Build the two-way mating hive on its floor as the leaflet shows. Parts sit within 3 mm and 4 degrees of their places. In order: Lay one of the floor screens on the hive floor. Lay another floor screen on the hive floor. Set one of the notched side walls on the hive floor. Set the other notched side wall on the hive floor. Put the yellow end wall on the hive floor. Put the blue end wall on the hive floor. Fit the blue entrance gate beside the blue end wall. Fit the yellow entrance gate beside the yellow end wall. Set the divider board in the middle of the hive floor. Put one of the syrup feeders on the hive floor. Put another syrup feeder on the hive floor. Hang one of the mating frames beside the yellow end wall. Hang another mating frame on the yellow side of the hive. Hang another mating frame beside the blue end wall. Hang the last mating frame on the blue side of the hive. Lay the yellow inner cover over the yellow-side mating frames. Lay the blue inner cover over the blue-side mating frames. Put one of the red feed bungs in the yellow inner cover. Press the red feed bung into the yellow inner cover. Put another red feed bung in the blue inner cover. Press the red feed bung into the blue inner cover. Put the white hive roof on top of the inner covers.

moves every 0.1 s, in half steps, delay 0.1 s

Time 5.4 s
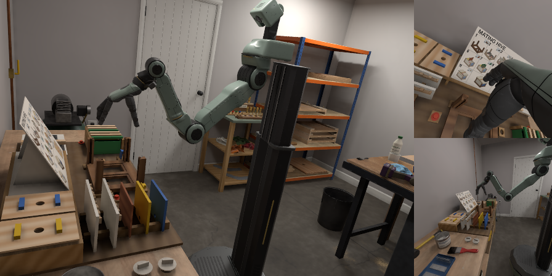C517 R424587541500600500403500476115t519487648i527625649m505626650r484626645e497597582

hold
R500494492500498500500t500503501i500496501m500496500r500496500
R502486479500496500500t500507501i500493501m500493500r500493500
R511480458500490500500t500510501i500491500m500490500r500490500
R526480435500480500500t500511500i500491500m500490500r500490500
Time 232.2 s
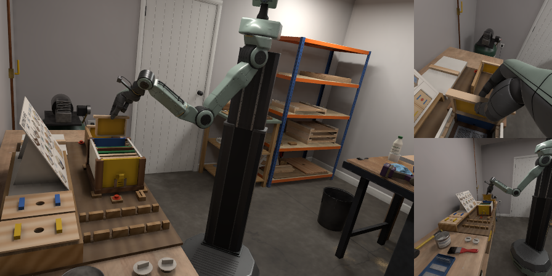C517 R401597601461590483461500592004t519540648i521571650m509554576r487551567e507588618

R503514497
hold
R500500500
hold
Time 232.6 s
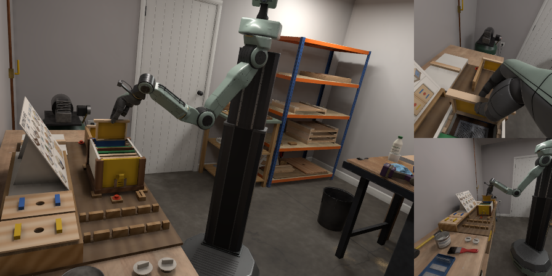C517 R402601599461590483461501592004t519540648i521571650m509554576r487551567e509588617

R500502500
R500516500
R500534500502502499500
R501552498507502502500
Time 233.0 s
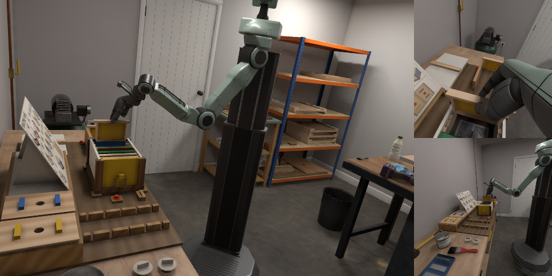C517 R402602598461591483461501592004t519540648i521571650m509554576r487551567e509589618

R503568495510502506500
R503578495510500506500
R501576498510500506500
R502560499510500506500
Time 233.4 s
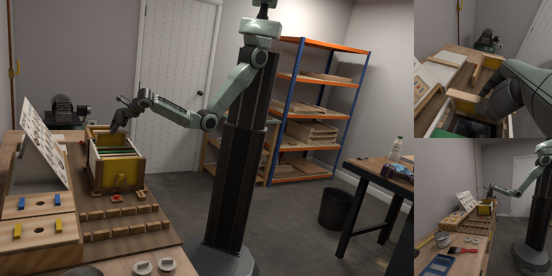C517 R402617598459590489462494592004t519540648i521571650m509554576r487551567e514591618

R502542499
R502528499502500501500
R500518500
R500508500
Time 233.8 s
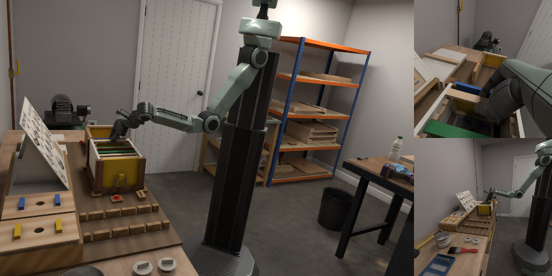C517 R402627598456590493462488592004t519540648i521571650m509554576r487551567e516593618

R500502500
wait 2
Rt502513496i502488496
Rt501504499i501496499
Rt500499500i500501500
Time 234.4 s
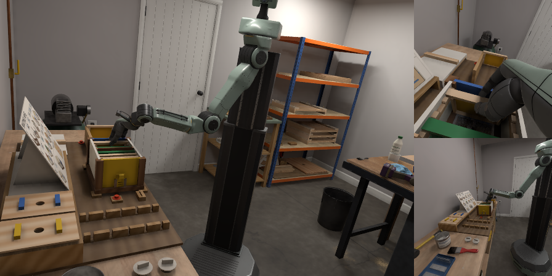C517 R402628598456590494462488592004t519540648i521571650m509554576r487551567e516593618

hold
Rt500499500
Ri500500499
Rt500497500i499503500
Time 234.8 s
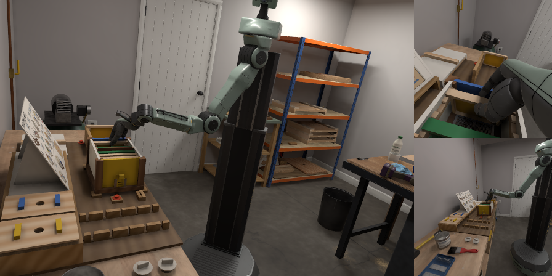C517 R402628598456590493462488592007t519538648i521573650m509554576r487551567e516593618

hold
Ri499503500
hold
hold
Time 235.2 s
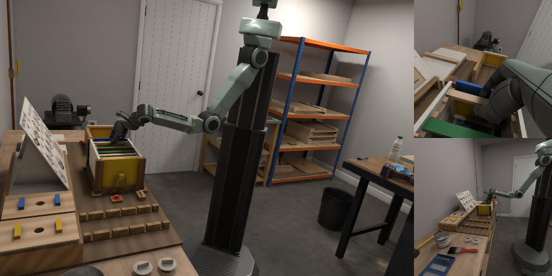C517 R402628598456590493462488592010t519535648i521575649m509554576r487551567e516593618

Ri499503501
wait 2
R501492502
R501484502
R501474502
R499464502m500500502r500499501
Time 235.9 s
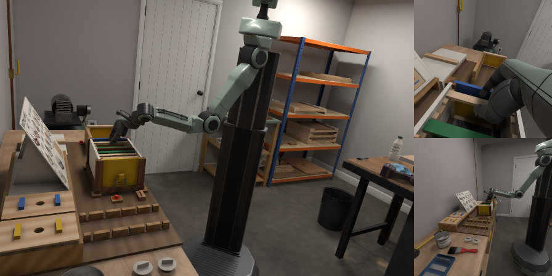C517 R402627598456590494463488592011t519535648i520577650m509554576r487551567e516593618

R494456516m500499506r500498506
R489456536m500499504r500497508
R483452561m499499507r500498508
R476450581m499501505r500500506
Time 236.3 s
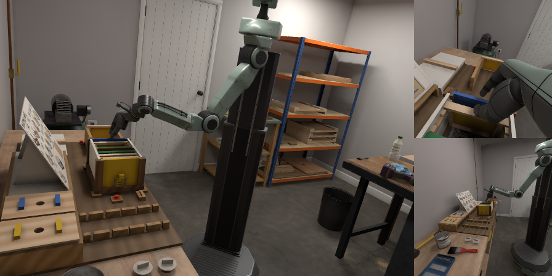C517 R401618602456590493462488592011t519535648i520578650m509553580r487549573e515592619

R472460588m500502505r500501504
R472472586m500500503
R479488566m500500502
R487502543m500500502r500500501
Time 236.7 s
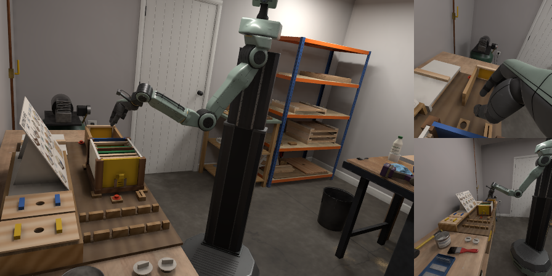C517 R395609620457590493462489592012t519535648i520578650m508554586r487549579e511592626

R495506518m500500502
R499502504
Rm500499501
Rm500499501
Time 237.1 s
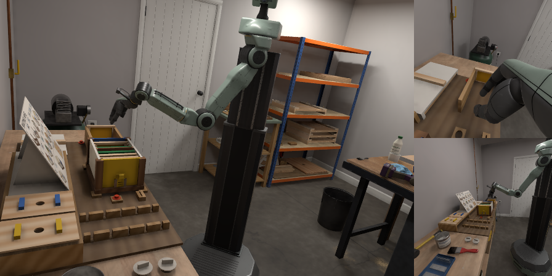C517 R393609626456590493462489592011t519535648i520578650m508553589r487549580e511592629

B501500500
B506500496
B516500488
R499500496 B527499476
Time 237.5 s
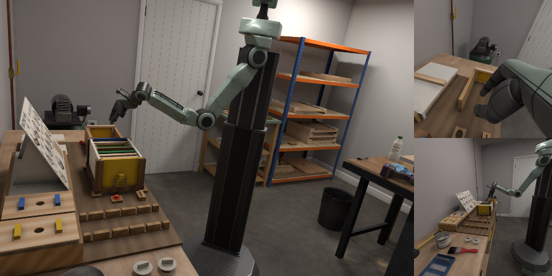C517 R393609625456590493462489592011t519535648i520578650m508552590r487549580e511592627

B537498462
R495502497 B546497455
B552496452
B555496451
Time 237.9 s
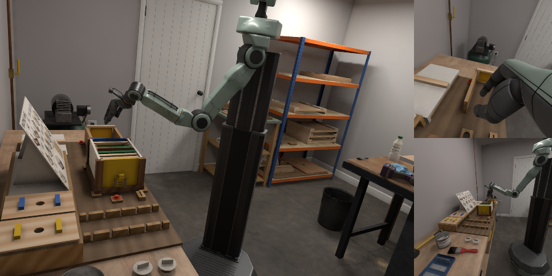C517 R386609622456590496468488594011t519535648i520578650m508552590r487549580e503592617

B557496453
B556495455
B553495458
B547496466
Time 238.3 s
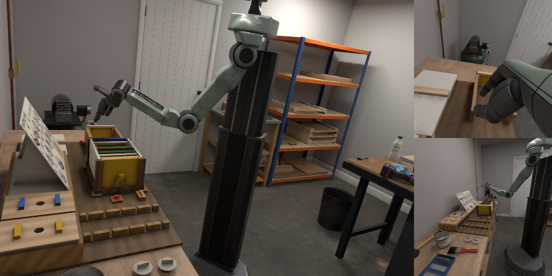C517 R373609624456590502481488598011t519535648i520578650m508552590r487549580e489592603

B540496474
B531497480
R504498501 B520497489
R504498499
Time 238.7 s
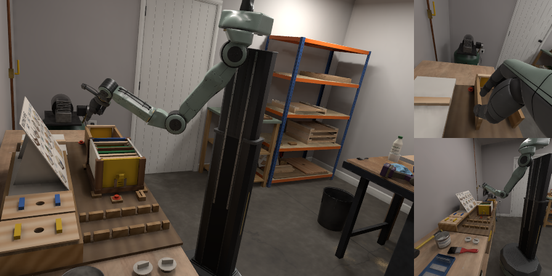C517 R364610626456590506491488599011t519535648i520578650m508552590r487549580e477592594

hold
hold
hold
hold
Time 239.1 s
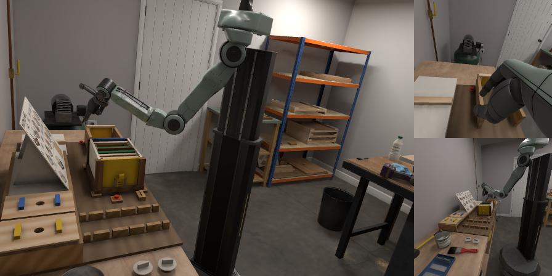C517 R363609624456590506491488599011t519535648i520578650m508552590r487549580e476592592

hold
hold
hold
R503492518498496501500 B500500500
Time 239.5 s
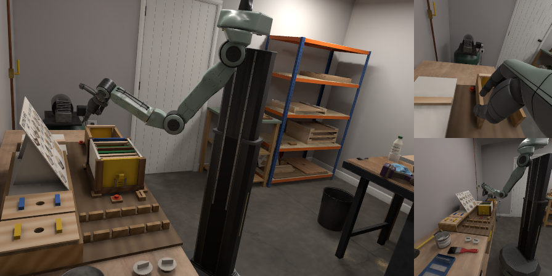C517 R363609624456590507491488599011t519535648i520578650m508552590r487549580e476592592

R502490539498494499500
R503498565496488499500
R504510590494484500500
R504518605494482500500
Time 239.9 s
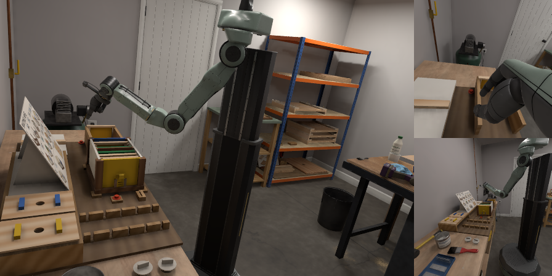C517 R363608632457590503486490599011t519535648i520578650m508552590r487549580e477593597

R503522609494482500500
R502528607494484500500
R500532606496486499500
R495534605496486499500
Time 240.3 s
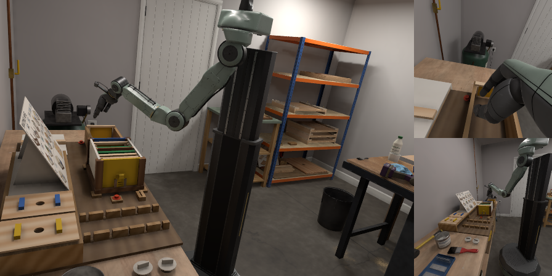C517 R364614655458590492473496596011t519535648i520578650m508552590r487549580e478592609

R495538603496488499500
R495540603498490499500
R492540600498492499500
R492540583
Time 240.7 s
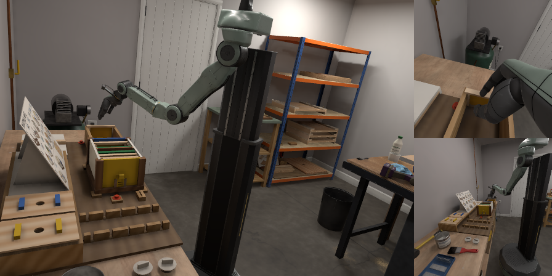C517 R362622678461591485463500593011t519535648i520578650m508552590r487549580e475587621

R492538562500498500500
R495534535
R499528513
R500518500
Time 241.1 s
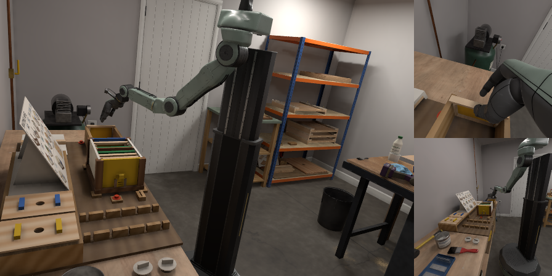C517 R360630692462591482460501592011t519535648i520578650m508552590r487549580e471581630

hold
hold
R500500500
R500502500
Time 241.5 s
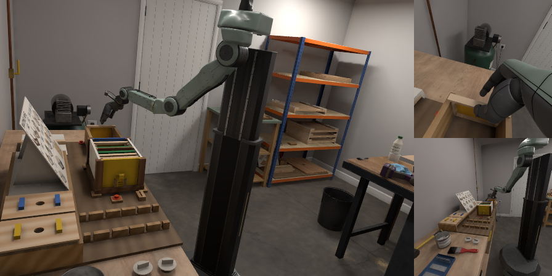C517 R360632692462591483461501592011t519535648i520578650m508552590r487549580e471581630

R498514501501498502500
R496526501
R499530502500498500500
R500528500
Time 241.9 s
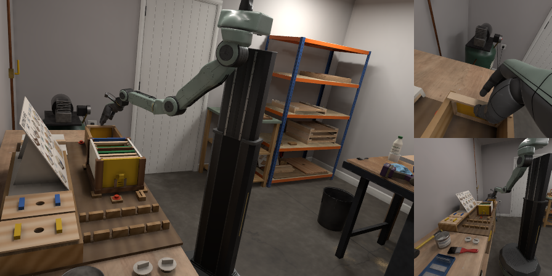C517 R360635692461591483460500592011t519535648i520578650m508552590r487549580e471580630

R502516499
hold
R500498500
Rt500501501i500497500
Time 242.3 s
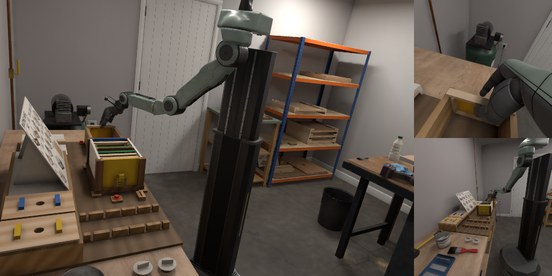C517 R360639693462591482459500591011t519535648i520578650m508552590r487549580e471580631

Rt500504500i501494500
Rt500505500i501494500
Rt500506500i501493500
Rt500501500i500498500
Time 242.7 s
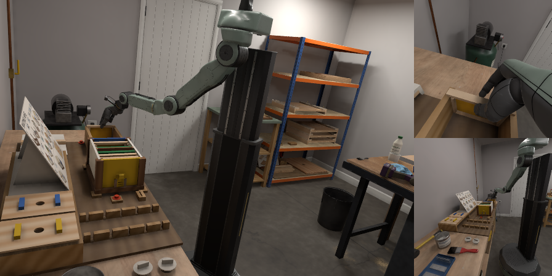C517 R360639693462591482459500591006t519538649i521573651m508552589r487549580e471580631

Rt501506498i501492497m500500499r500500499
Rt501513495i502486494m500499496r500500496
Rt502518494i503482493
Ri503484494m500500496r500500496
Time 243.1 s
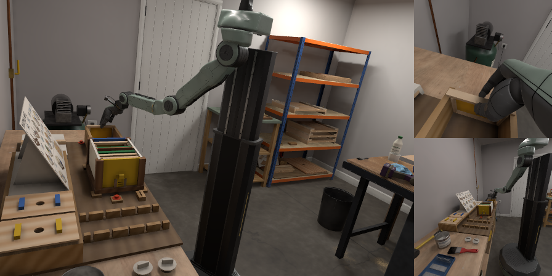C517 R360639692462591482459500591004t519539649i521571650m508552588r487549578e471580631

Rm500500496r500500497
Rm500500496r500500497
Rm500500496r500500497
Rm500500496r500501497
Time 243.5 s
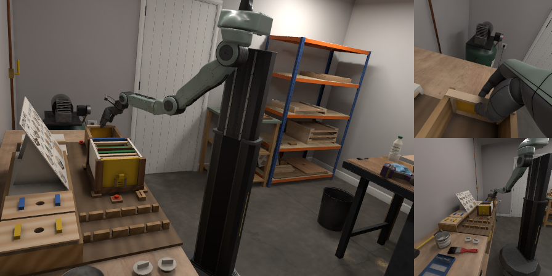C517 R360639692462591482459500591003t519539648i522570650m508552583r487549573e471580631

R500496500
R502482499m500500497r500501497
R502464499
R501452498m500501498r500501498
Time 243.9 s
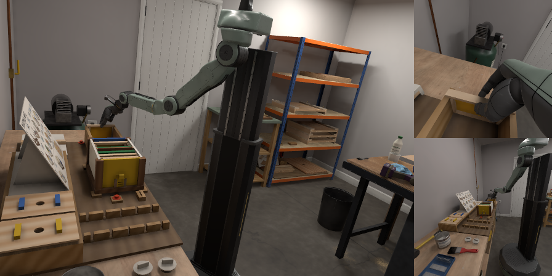C517 R360638693461591483459500591003t519539648i522570650m508552579r487550570e471580631

R499444498
R500444500
R500444500t503518495m500501499r499501499
R500444500
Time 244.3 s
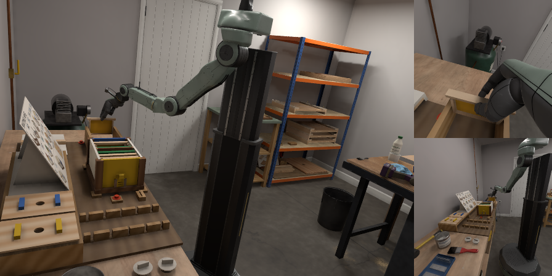C517 R360626692461591483460500591003t519539648i522570650m508553577r487551568e471580630

R500444500
R503452495
R506462486
R515468463
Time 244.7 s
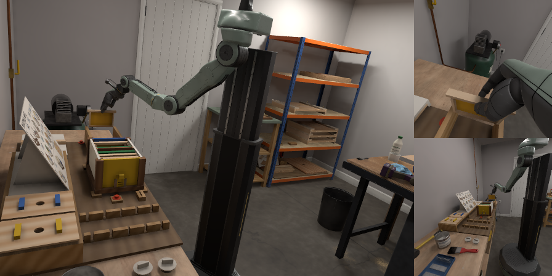C517 R360614692461591483460500591004t519540648i522571650m508554576r486552567e470580631

R525468439
R534470420
R540472410
R543474405
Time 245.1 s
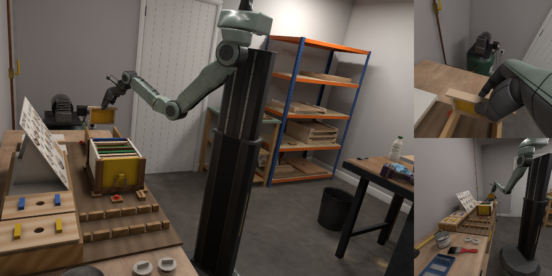C517 R365607680461591483460500592004t519540648i522571650m508554576r486552567e475586624

R543476405
R543480405
R543482405
R542484404
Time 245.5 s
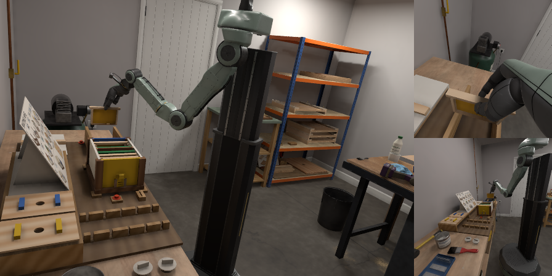C517 R375602660461590483460500592004t519540648i522571650m508554576r486552567e483594613

R542486404
R544486403
R542488404
R542490404
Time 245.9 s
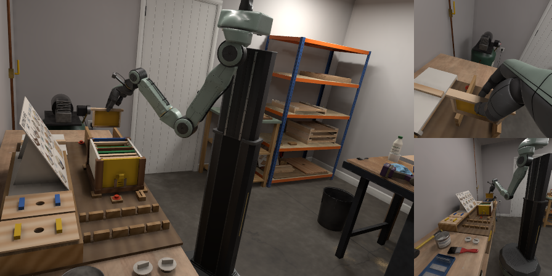C517 R385598639461590483460500592004t519540648i522571650m508554576r486552567e490599604

R542492404498500499500
R544494403
R544496403
R544498401
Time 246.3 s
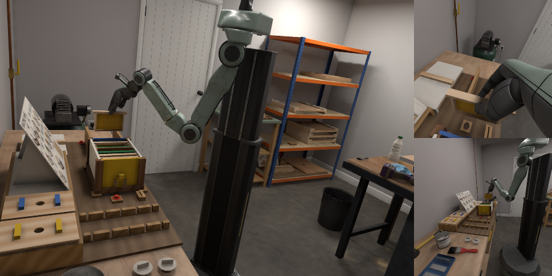C517 R394596618461590483460500592004t519540648i522571650m508554576r486552567e498602596

R542502404499500498500
R538510417
R531514431
R519518455
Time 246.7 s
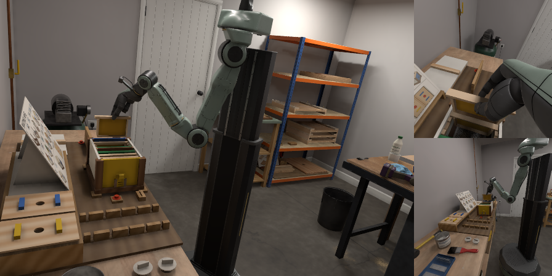C517 R404597597461591484461500592004t519540648i522571650m508554576r486552567e505605590

R509520479
R505516495
hold
Rt504517494
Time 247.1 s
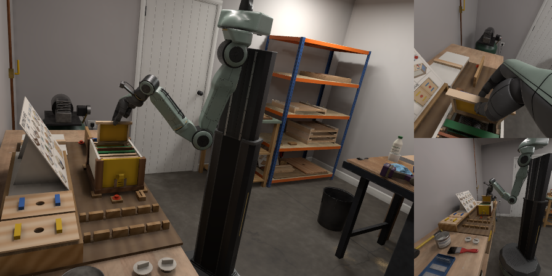C517 R407601591461591483461500592004t519540648i522571650m508554576r486552567e509605589

hold
R498502499
R496516499498502499500
R495532497495504497500
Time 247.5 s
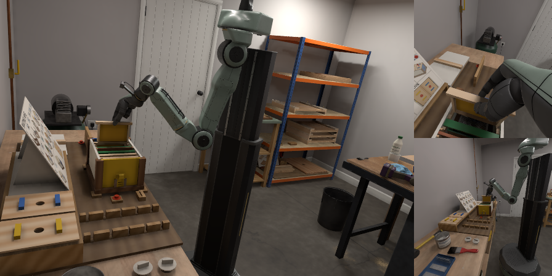C517 R407601591461591483461500592004t521540648i522571650m508554576r486552567e509605589

R498552499
R500568500
R502576499
R502574499
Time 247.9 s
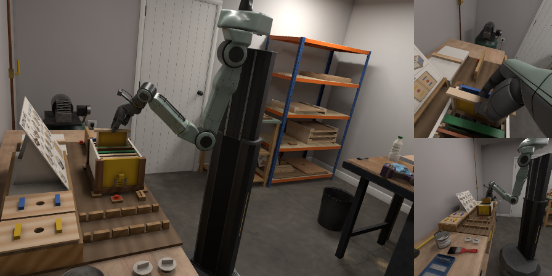C517 R406612591463591482462503593004t521540648i522571650m508554576r486552567e514606590

R500560500
R500544500
R500528500
R502520499
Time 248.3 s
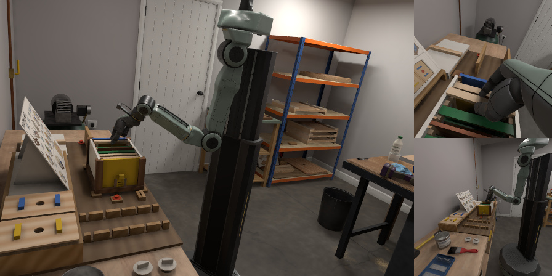C517 R406625591462591482462503592004t521540648i522571650m508554576r486552567e521607591

hold
R500502500
hold
hold
Rt501509498i501492498
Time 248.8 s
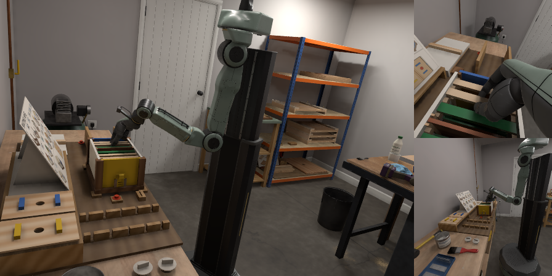C517 R406628591462591482462503592004t520540648i522571650m508554576r486552567e522607592

Rt501500500i500499500
Rt500499500i500501500
hold
Rt500499500
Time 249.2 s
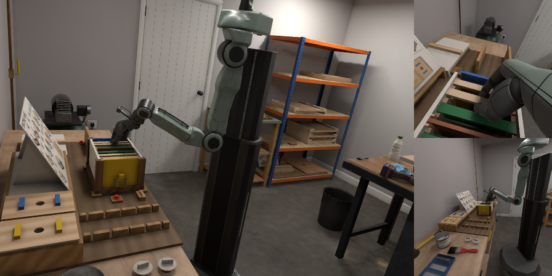C517 R406628591462591482462503592005t520539648i522572650m508554576r486552567e522607592

Rt500498500i500501500
Rt500496500i499503500
Rt500495500i499504500
hold
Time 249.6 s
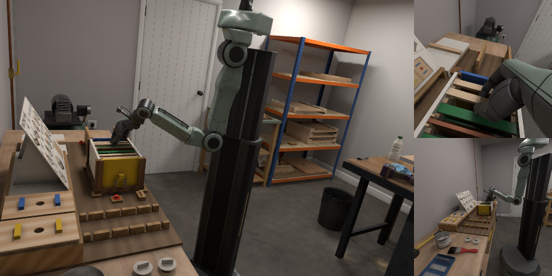C517 R406628591462591482462503592006t520538648i522573650m508554576r486552567e522607592

Rt501495501i500505500
Rt501494501
hold
Rt500493501i499506501
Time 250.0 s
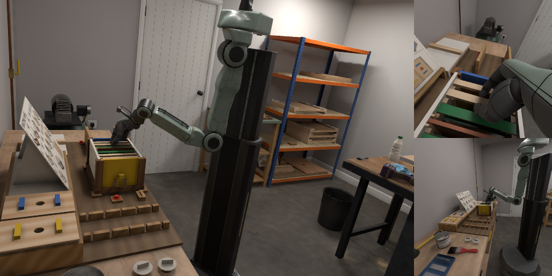C517 R406628591462591482462503592007t521537648i522573649m508554576r486552567e522607592

hold
hold
R500496500t500493502i499506502
R500488500t499492502
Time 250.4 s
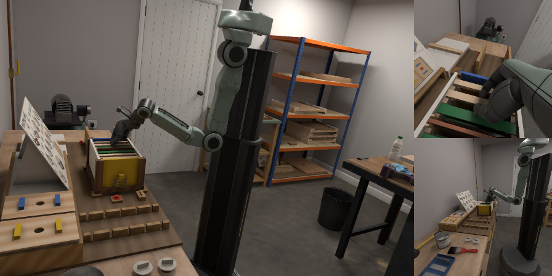C517 R406628591462591482462503592008t521537647i522574649m508554576r486552567e522607592

R500476500i499506502
R500466500i499505501
R500464500t499500500i500499500m500499502r500499502
R500468500t500504499m500499507r500498506
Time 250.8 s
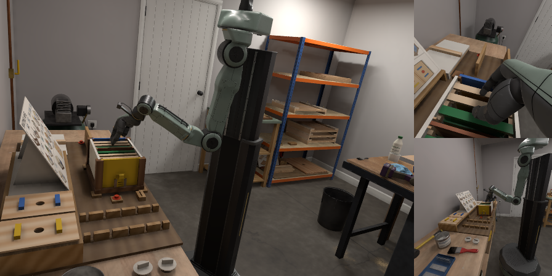C517 R406623591462591482462503592018t520530649i521580651m508554576r486552567e520607591

R500482500t500505499m500498509
R500494500m500500506r501499507
Rt499502500i499499499r501499506
Rm500500503r500499505
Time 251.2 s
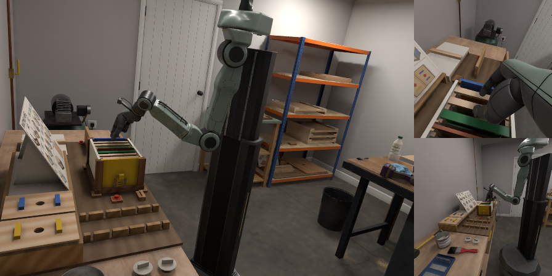C517 R406619591462591482462503592012t520534648i521578651m508552584r486550574e518607591

Rm500499504r500499503
hold
Rm499501503
hold
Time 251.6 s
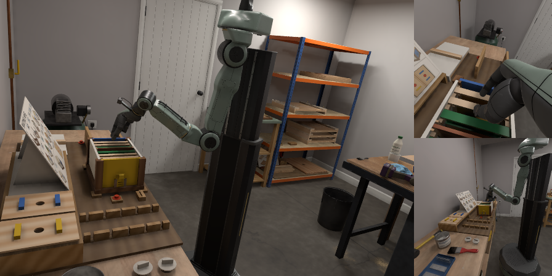C517 R406619591462591482462503592011t519535649i521578650m508551588r487548579e518607591

hold
hold
hold
hold
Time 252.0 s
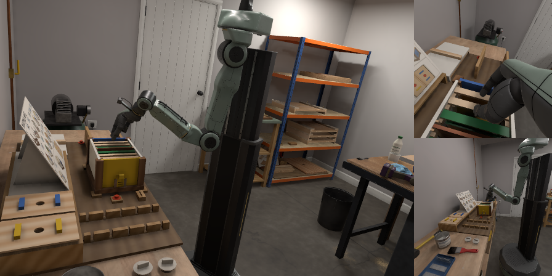C517 R406619591462591482462503592011t519535649i521578650m508553590r487548579e518607591

hold
hold
hold
hold
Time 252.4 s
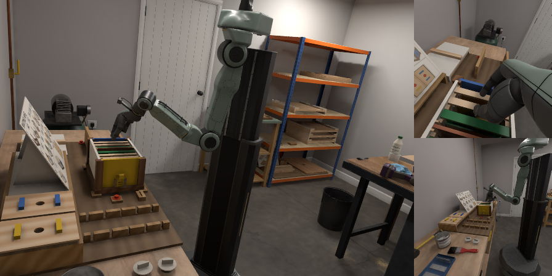C517 R406619591462591482462503592011t519535649i521578650m508553590r487548579e518607591

hold
hold
Rt500499501i500502501
Rt500490502i500512503m500502508
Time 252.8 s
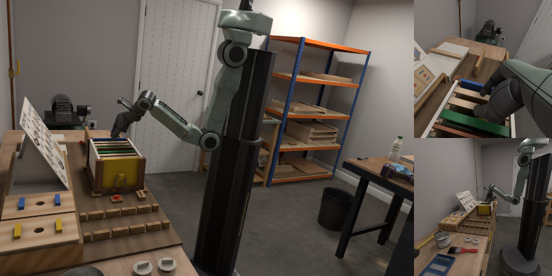C517 R406619591462591482462503592011t519535649i521578650m508553590r487548579e518607591

Rt500474503i502526503m499513537
Rt500465500i506536500m498547555
Rt500464497i508529498m498562546
Rt500476496i508521496m502555521
